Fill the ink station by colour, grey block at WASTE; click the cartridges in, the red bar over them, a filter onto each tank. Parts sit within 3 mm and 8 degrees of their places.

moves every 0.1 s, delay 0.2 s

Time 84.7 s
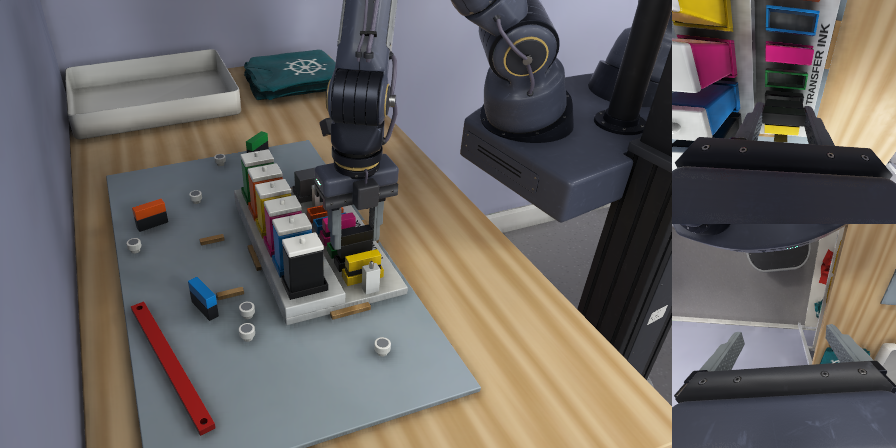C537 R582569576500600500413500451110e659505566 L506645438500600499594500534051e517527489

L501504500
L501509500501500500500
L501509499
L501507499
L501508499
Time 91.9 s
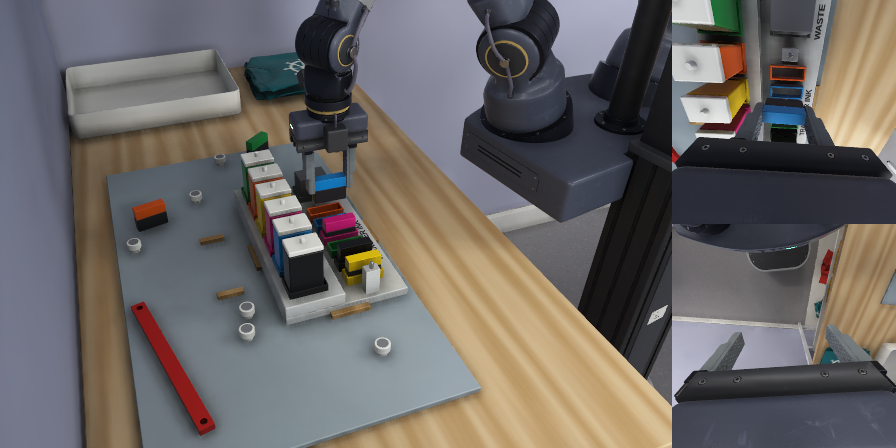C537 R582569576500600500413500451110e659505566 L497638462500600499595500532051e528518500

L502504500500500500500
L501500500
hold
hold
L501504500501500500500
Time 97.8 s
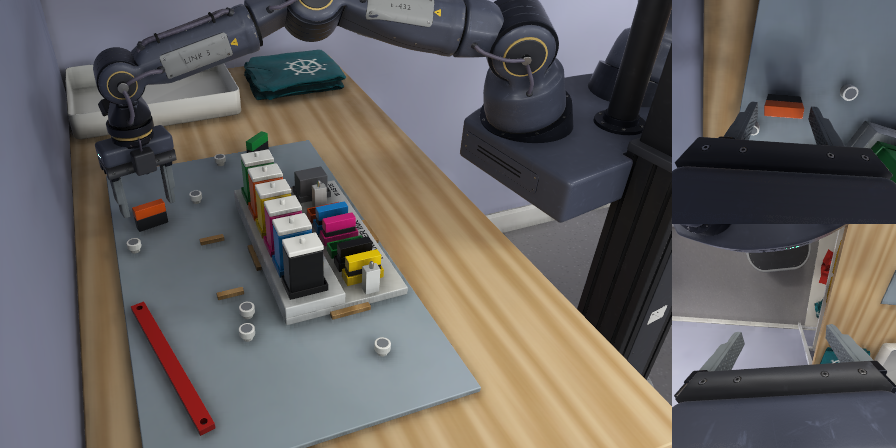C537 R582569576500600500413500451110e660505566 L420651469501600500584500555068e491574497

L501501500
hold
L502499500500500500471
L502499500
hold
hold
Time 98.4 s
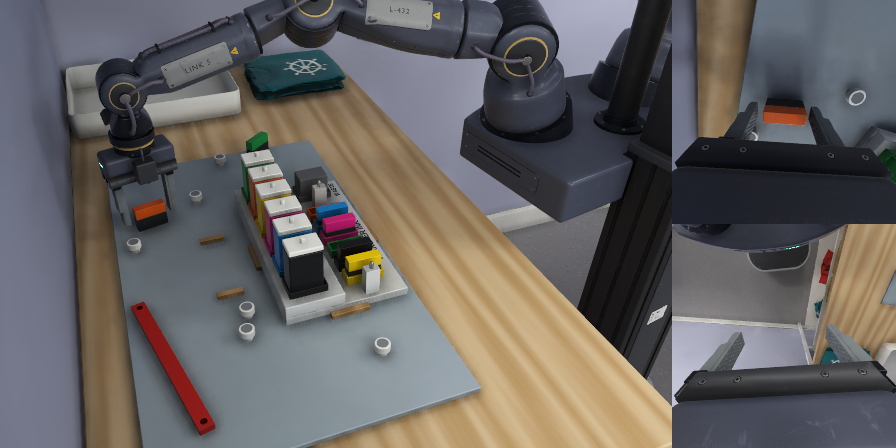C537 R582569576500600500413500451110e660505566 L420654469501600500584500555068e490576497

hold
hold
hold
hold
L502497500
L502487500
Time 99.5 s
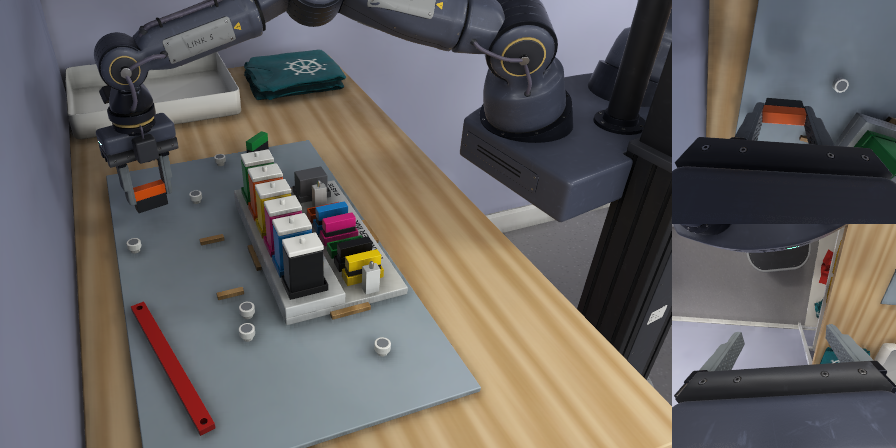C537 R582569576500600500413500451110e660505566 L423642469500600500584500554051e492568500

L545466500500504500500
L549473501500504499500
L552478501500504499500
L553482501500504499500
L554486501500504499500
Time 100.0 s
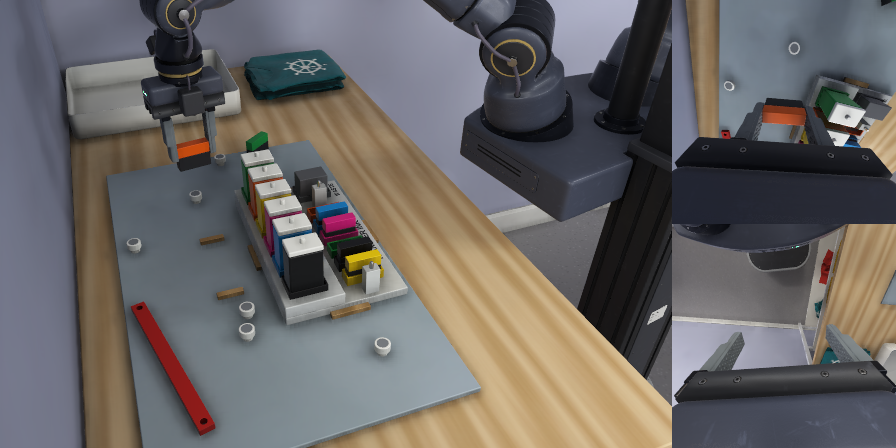C537 R582569576500600500413500451110e659505566 L445624469500600500587500548051e505540509

L554489501499505500500
L555494501499505500500
L556501501500504499500
L551512501500504499500
L548523501500504500500
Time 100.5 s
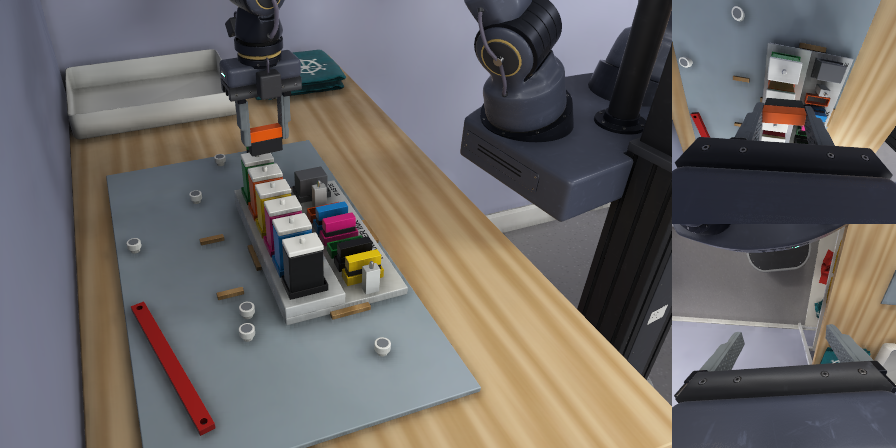C537 R582569576500600500413500451110e659505566 L474618470499600500591501541051e527518507

L537535501500503500500
L526542501500502500500
L515542500499502499500
L507536500
L503524500
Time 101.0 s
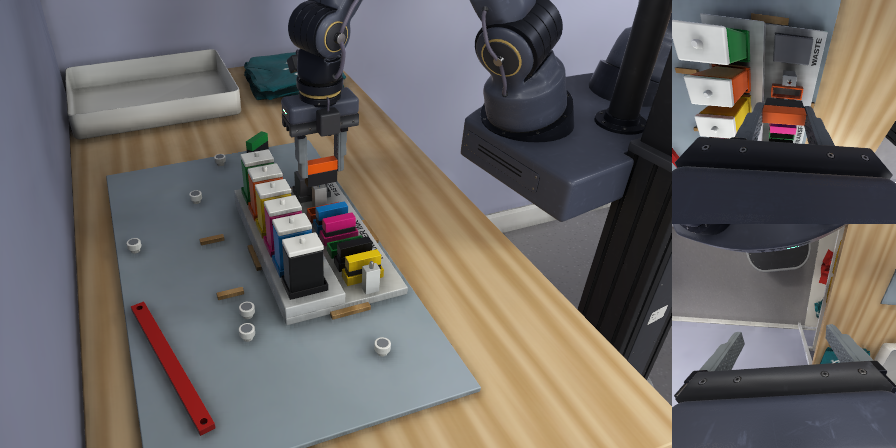C537 R582569576500600500413500451110e659505566 L494636470500600500594500535051e532515502

L502512499
L501503500
L501500500
hold
hold
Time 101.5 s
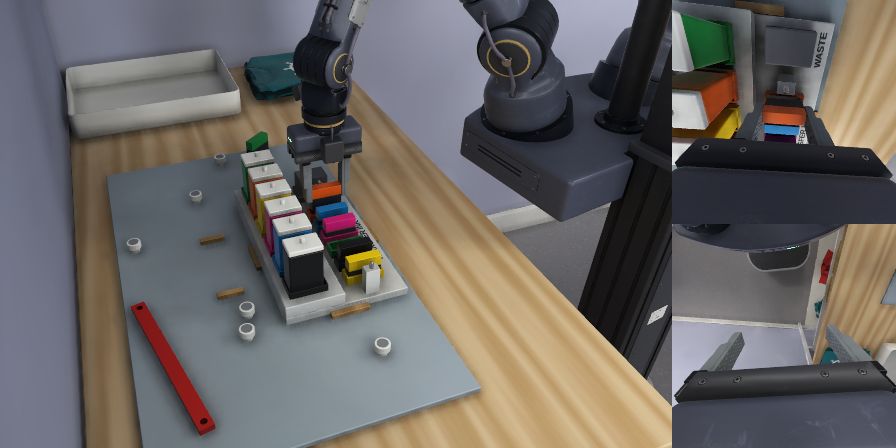C537 R582569576500600500413500451110e659505566 L495645470500600499594500535051e522521503

hold
L501501500501500501500
L500504500
L501507500
L501509500
L501510500
L501511500
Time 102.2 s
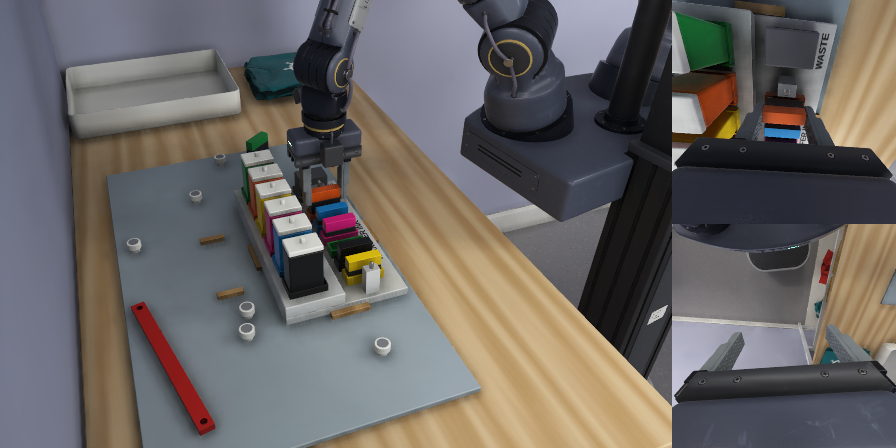C537 R582569576500600500413500451110e659505566 L495647470500600500594500535051e521522502

L501512500
L501515500
L501515500
hold
L501511500
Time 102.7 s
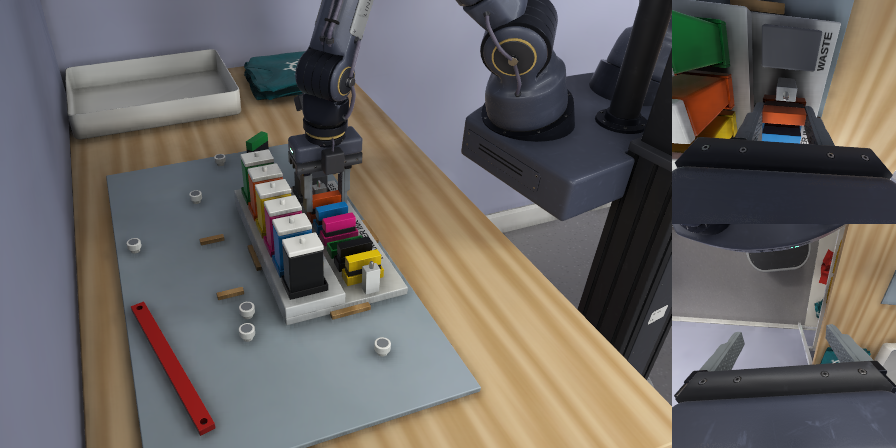C537 R582569576500600500413500451110e659505566 L495651470499600500594501535052e518524501

hold
L501510500
L501506500
L501501500500500499511
hold
L501500500
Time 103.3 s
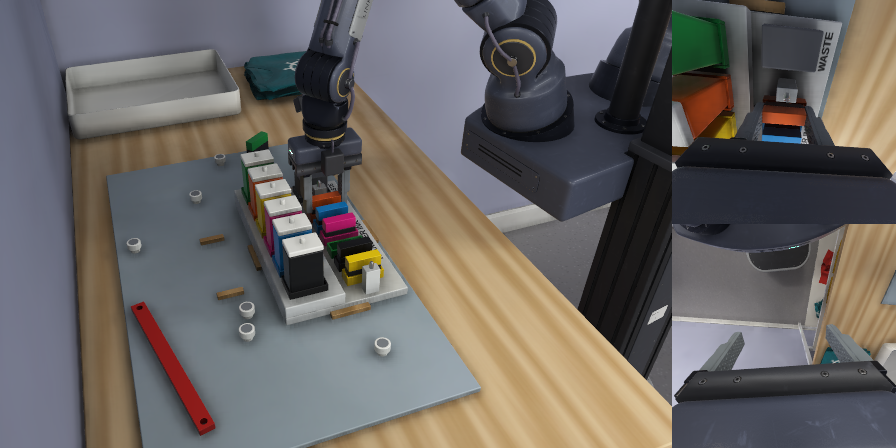C537 R582569576500600500413500451110e659505566 L495651470499600500594501535051e518525502

hold
hold
hold
L502497500
L501487500
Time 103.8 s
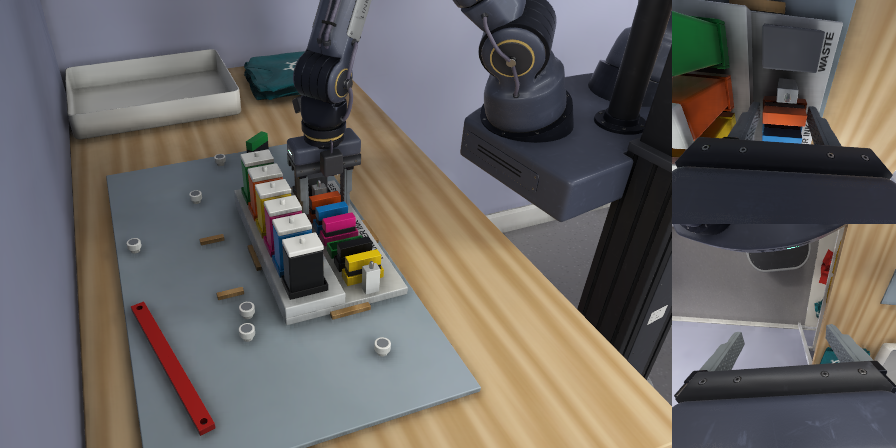C537 R582569576500600500413500451110e659505566 L495651470500600500594500535062e518525502

L500474500500501501500
L499459503500503501500
L497452509501506500470
L487463524500512500500
L477483538500518499500
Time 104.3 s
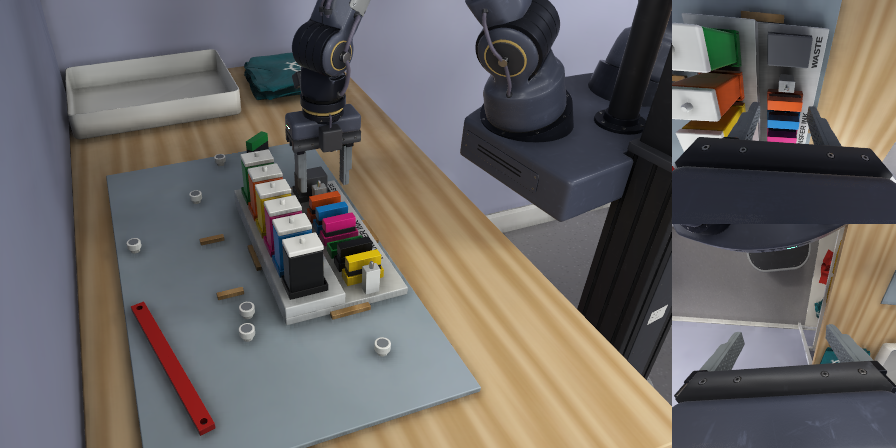C537 R582569576500600500413500451110e659505566 L494637471499600500595501532062e527518502

L471496547500521499500
L470502549500521500500
L470503550500521501500
L471503550500521500500
L471504550501521500500
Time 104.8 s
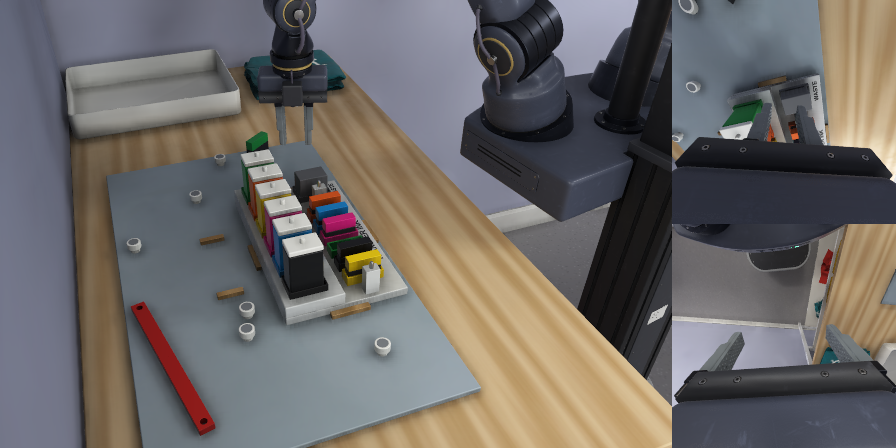C537 R582569576500600500413500451110e659505566 L480631493500600500600500498032e532515509

L471504549501521500500
L471506548501521501500
L473510545500520501500e484522525
L481520533500515500500e483524522
L490528519501510500500e483522515
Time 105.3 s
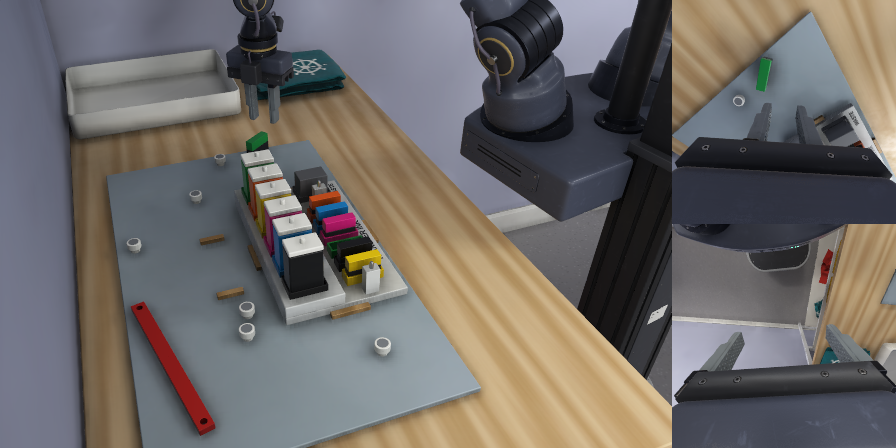C537 R582569576500600500413500451110e659505566 L464635521501600500591500459032e524523522

L496523507501505501500e487515507
L499513502
L501505499
hold
hold
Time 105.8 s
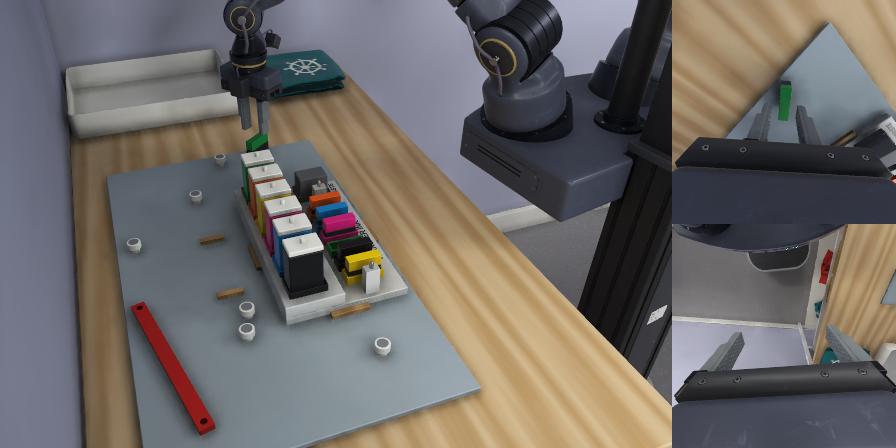C537 R582569576500600500413500451110e659505566 L460646529501600500585500447032e517533529

hold
L502508500
L502516500499500500500
L501516500
L501512500500500501474
L502506500
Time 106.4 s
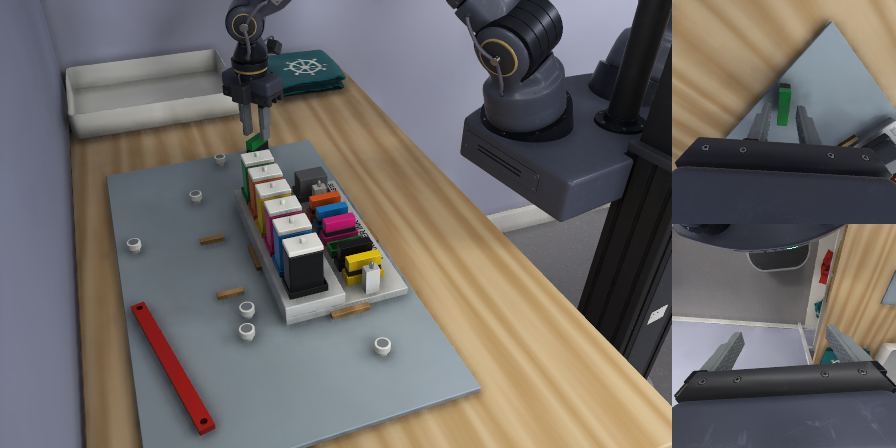C537 R582569576500600500413500451110e659505566 L460649529501600500585499447032e515535530

hold
hold
hold
hold
L501497499
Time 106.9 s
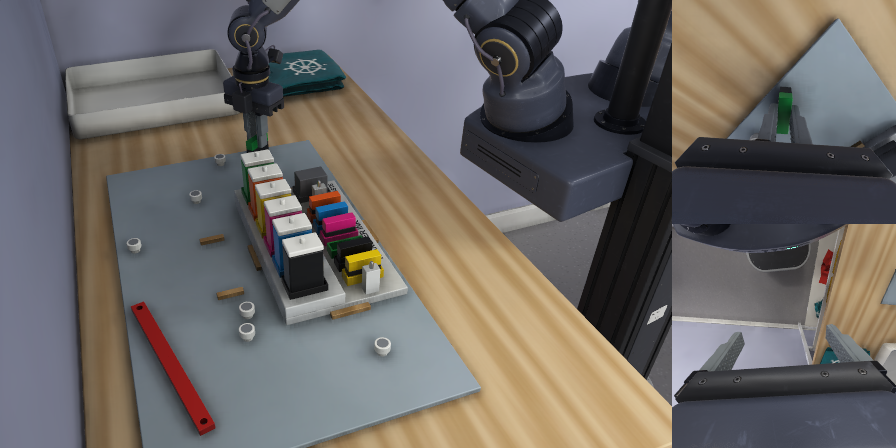C537 R582569576500600500413500451110e659505566 L460653529500600500585500447015e514537531

L502487498
L504475494500501500500
L513470478500505500500
L522472461500509500500
L527480452500511500500
L529487449500511499500
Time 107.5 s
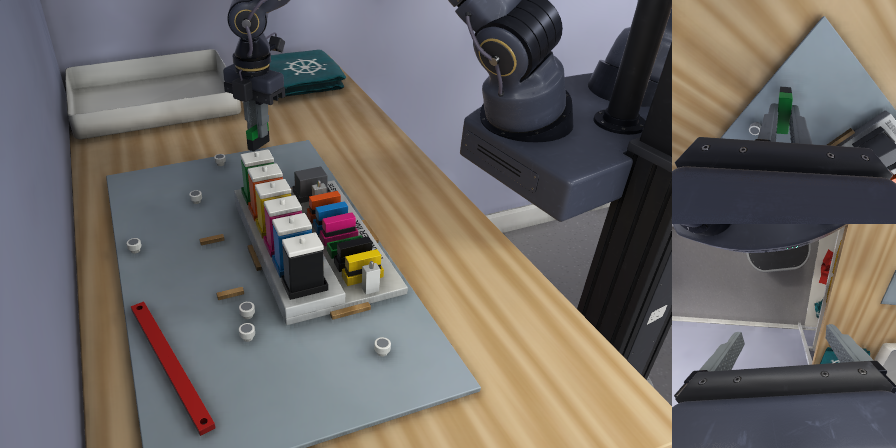C537 R582569576500600500413500451110e659505566 L462645525500600500583500444015e518530527

L529490449500511499500
L530490448499512500500
L530489448499512500500
L529489449500512500500
L529490449500512500500
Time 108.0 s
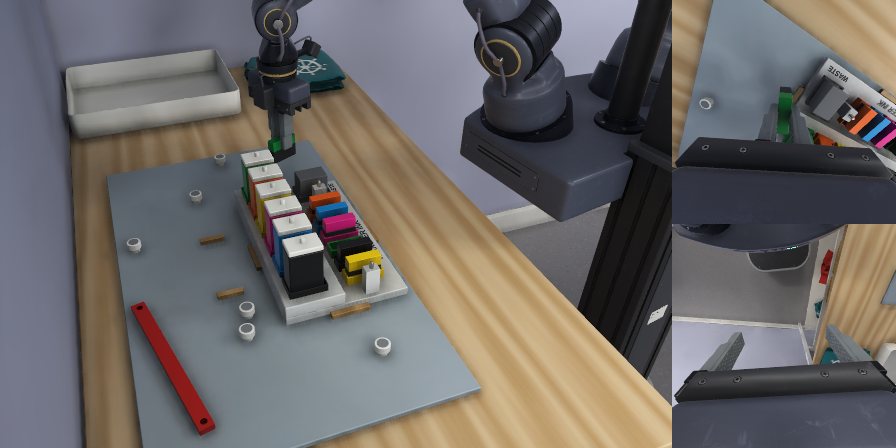C537 R582569576500600500413500451110e659505566 L477637497500600500569500428015e527518507

L530490448500512500500
L530490449500512500500
L529493449499512500500
L529501449499511499500
L527510453500511499500
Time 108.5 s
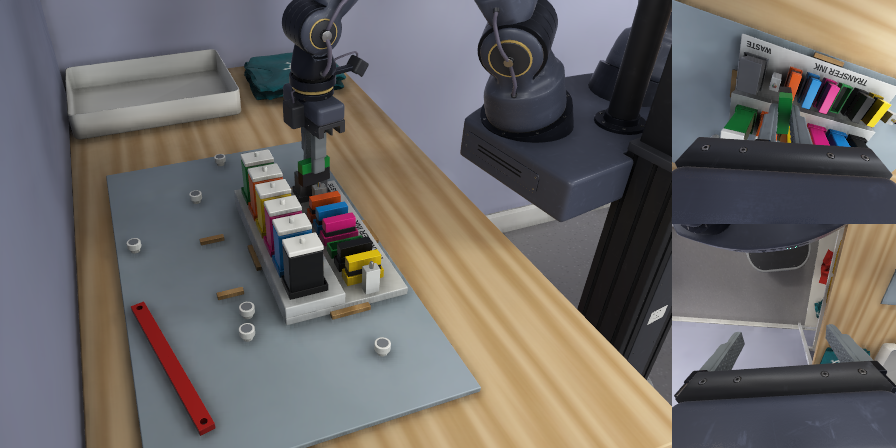C537 R582569576500600500413500451110e659505566 L492632468499600501551501414015e536513492

L520523465500509500500
L512532479499506500500
L506525491499503500500
L503514497
L502505500
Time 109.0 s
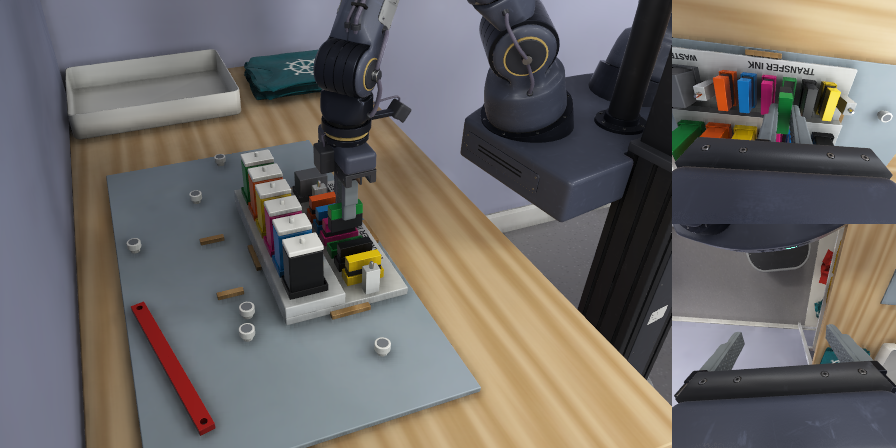C537 R582569576500600500413500451110e659505566 L503640447500600500535500406015e527519487

hold
hold
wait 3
L500500500
hold
L500499500
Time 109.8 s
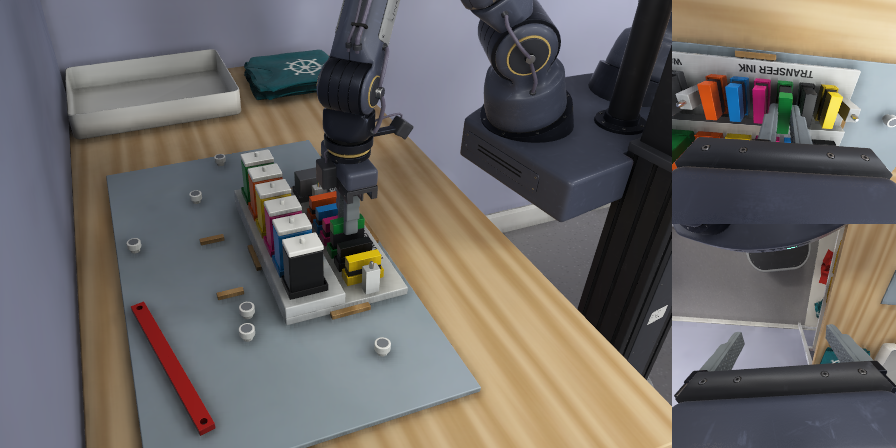C537 R582569576500600500413500451110e659505566 L504644446500600500534500406015e524521486

hold
hold
L502501500
L503503501
L502506501
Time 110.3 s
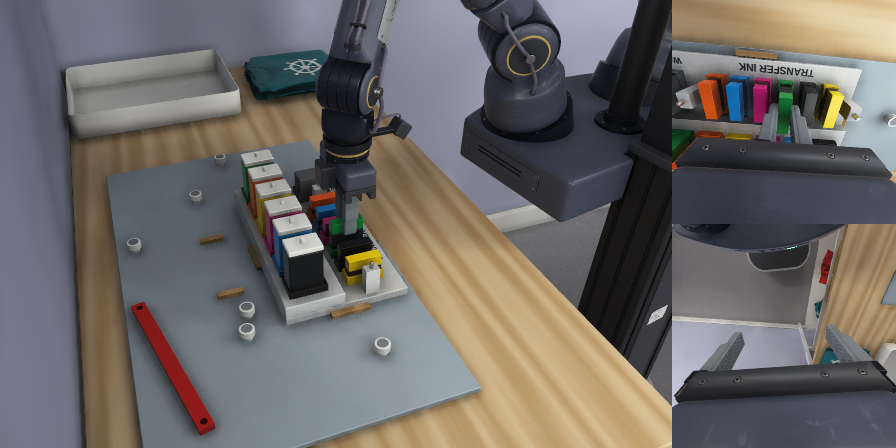C537 R582569576500600500413500451110e659505566 L503644446500600500534500406015e524522486

L501509500
L501510499
L502511500
L502512500
L502514500
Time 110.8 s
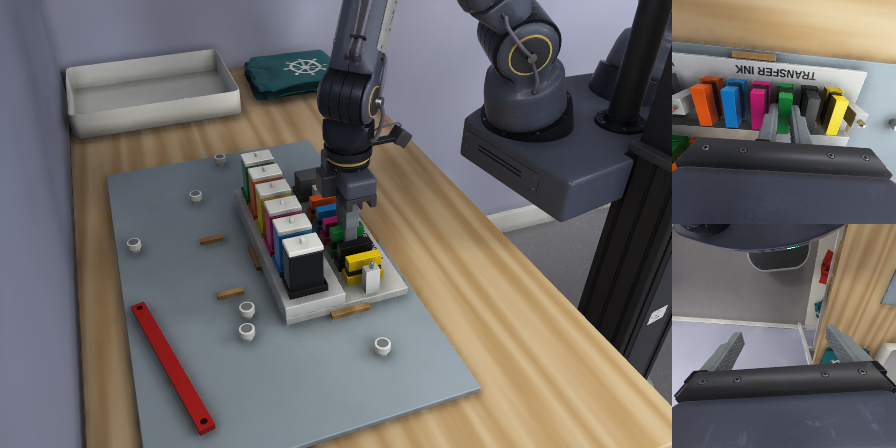C537 R582569576500600500413500451110e659505566 L503648446500600500534500406015e521524485

L502511500
hold
hold
L502506501
L502502501500500500510
L502501500500500500508
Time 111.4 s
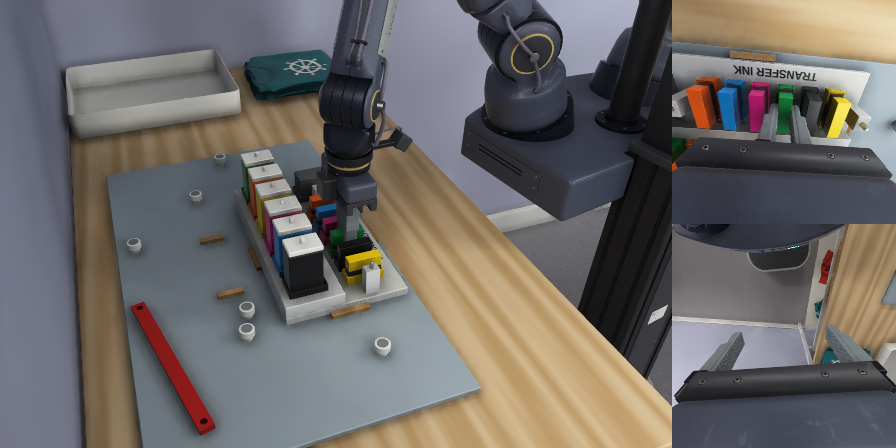C537 R582569576500600500413500451110e659505566 L503650446499600500534500406015e520525484

hold
hold
L501500500
hold
L501497500
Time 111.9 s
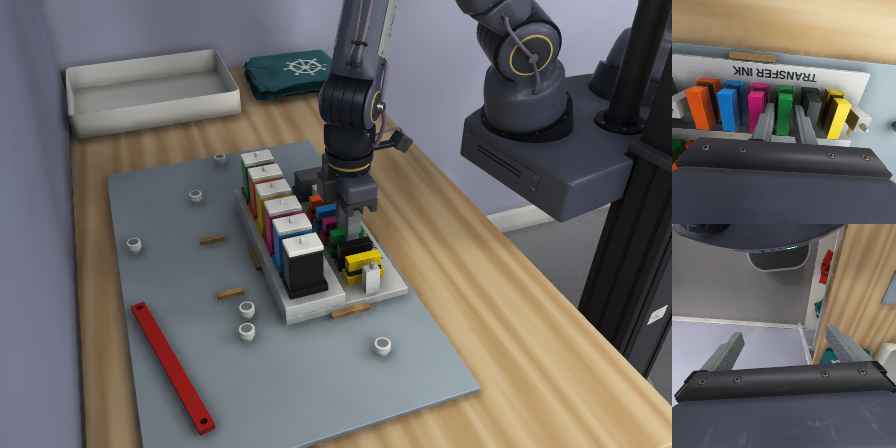C537 R582569576500600500413500451110e659505566 L504650446500600500534500406023e520525484

L501491500
L501482500
L501472501
L501464500
L500461500
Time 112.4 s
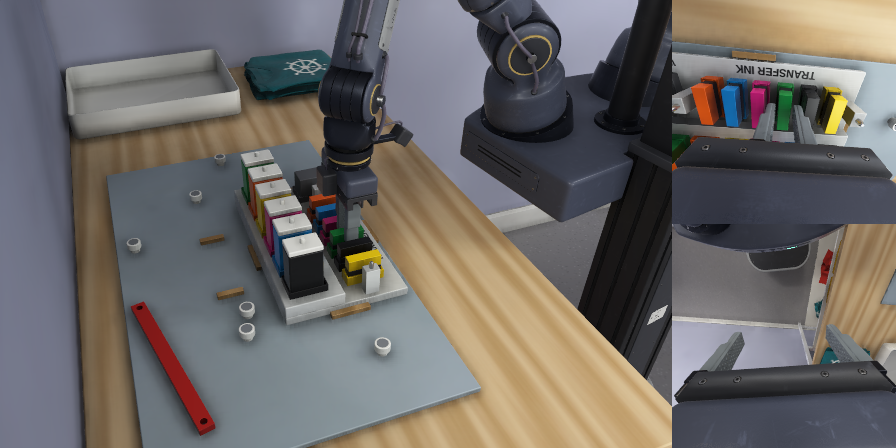C537 R582569576500600500413500451110e659505566 L504646446499600500534500406023e523522485

L501464500
L501472500
L501481500
L501490500
hold
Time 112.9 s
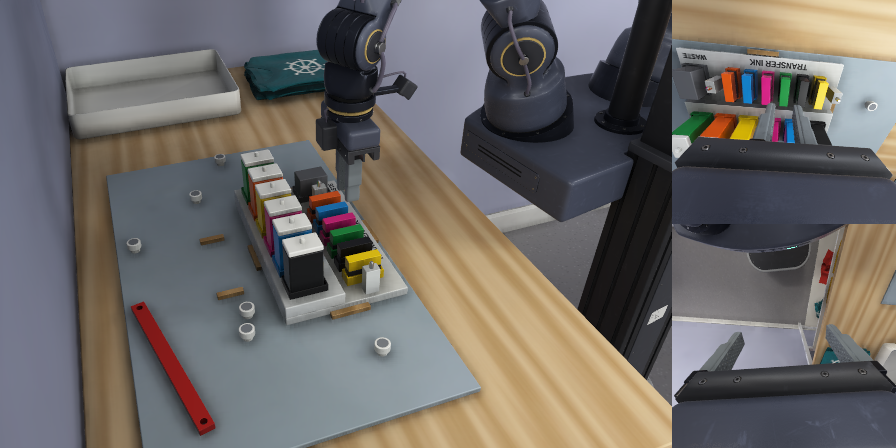C537 R582569576500600500413500451110e659505566 L504627446499600500534500406023e539512488

hold
hold
hold
hold
B493501497
B481503492
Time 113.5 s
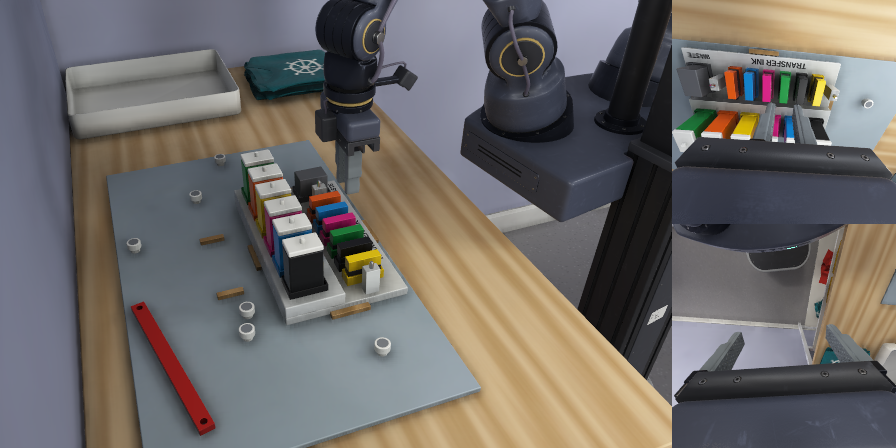C537 R582569576500600500413500451110e659505566 L504625446500600500534500406023e541511487

B467505486
B456507482
B447509478
L501500499 B442510475
B441510474
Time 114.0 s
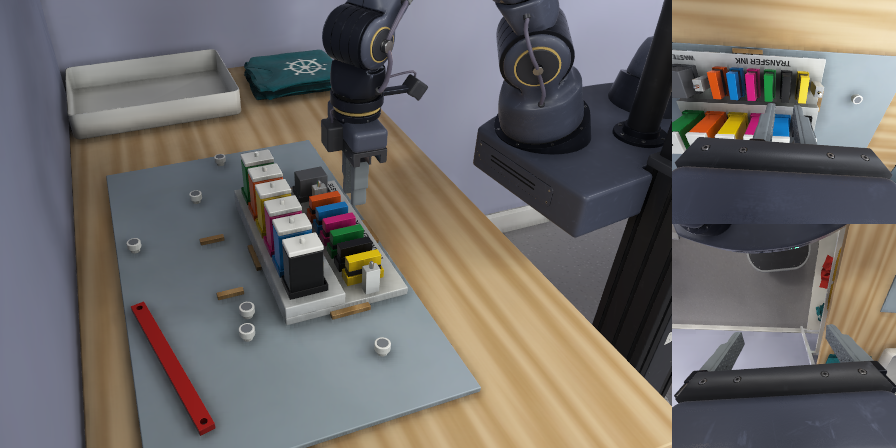C537 R591569563500600500411500455110e666505552 L506625437500600500530500405023e545511478

B442509475
B445509477
B453507480
B463506484
B475504490
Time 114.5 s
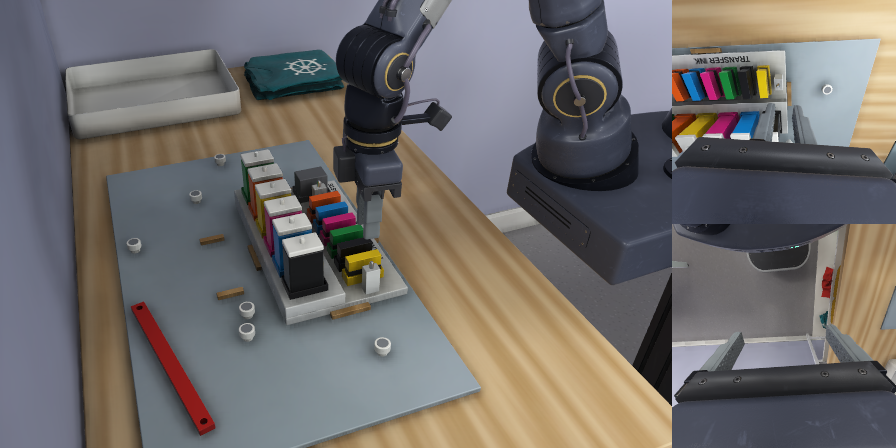C537 R606569535500600500407500464110e680505518 L510625418499600500521500402023e552511456

B488502495
hold
hold
hold
hold
